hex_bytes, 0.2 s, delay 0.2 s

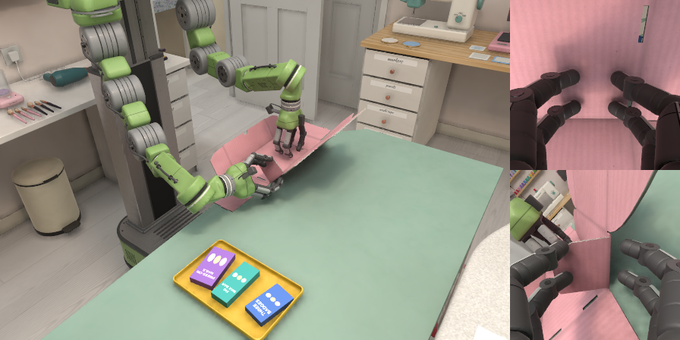R 24 660 944, 75 20 63, 40 62 -67, 50, tips 18 -33 147, 18 33 147, -18 33 147, -18 -33 146. L 93 699 1134, 0 100 0, 62 0 78, 30, tips 18 23 146, 18 -23 147, -18 -23 147, -18 23 147. Base. Camera 1517, -2 57 82, 100 3 0

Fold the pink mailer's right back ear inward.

7E07D489D8147F874DD3E8058467F98007BB8018007B6801800833800800800800800800800BDB800800800800800800800800800800800800800800800
